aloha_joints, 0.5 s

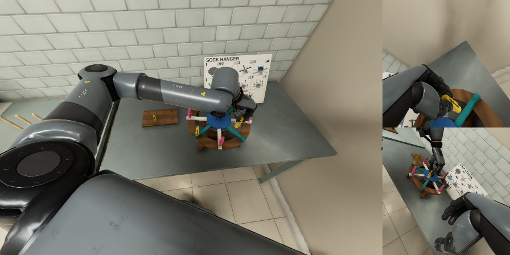R joints 56 130 -56 116 149 -60 -56, 421 -419 1152, 1 0 -100, 62 79 0, 38, tips 17 20 124, 26 74 124, 6 74 124, -13 40 67. L joints 68 51 -72 121 55 -55 42, 513 -50 1024, 2 -3 -100, -64 76 -3, 1, tips 15 -39 123, 25 -59 126, 6 -53 123, -14 -43 56. Torso joints 700. Base. Camera 119 24 1445, 55 20 -81, 35 -94 0
[1.191, 0.891, -1.254, 2.118, 0.954, -0.966, 0.731, 0.01, 0.015, -0.039, 0.123, 0.025, -0.059, 0.126, 0.006, -0.053, 0.123, -0.014, -0.043, 0.056, 0.976, 2.261, -0.972, 2.025, 2.601, -1.054, -0.970, 0.39, 0.017, 0.020, 0.124, 0.026, 0.074, 0.124, 0.006, 0.074, 0.124, -0.013, 0.040, 0.067, 0.700, 0.000, 0.000, 0.000]

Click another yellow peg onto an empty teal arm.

[1.169, 0.739, -1.305, 2.058, 0.793, -1.003, 0.857, 0.00, 0.022, -0.055, 0.117, 0.024, -0.043, 0.119, 0.006, -0.052, 0.123, -0.013, -0.043, 0.056, 0.977, 2.261, -0.973, 2.025, 2.602, -1.054, -0.971, 0.40, 0.017, 0.019, 0.124, 0.026, 0.074, 0.124, 0.006, 0.075, 0.124, -0.013, 0.040, 0.067, 0.700, 0.000, 0.000, 0.000]
